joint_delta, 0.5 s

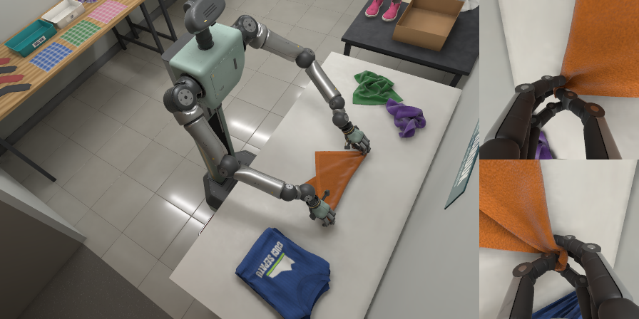R joints 38 12 -24 54 -27 -52 45, 758 -201 844, 50 4 -87, 87 0 50, 0, tips 0 -3 141, 23 -3 143, 0 14 147, -23 -12 141. L joints 48 32 -69 66 -21 -37 85, 746 244 842, 65 4 -76, -76 -1 -65, 0, tips 0 3 143, 23 1 142, 0 -15 149, -23 8 141. Torso joints 849. Base. Camera 873 -750 2266, -39 37 -84, 82 56 -14

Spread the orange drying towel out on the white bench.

R502499499496502502498500t500514492i500496498m500483494r500499500 L502498501494500503498499t500481488i500502499m500522491r500500499 B500500500
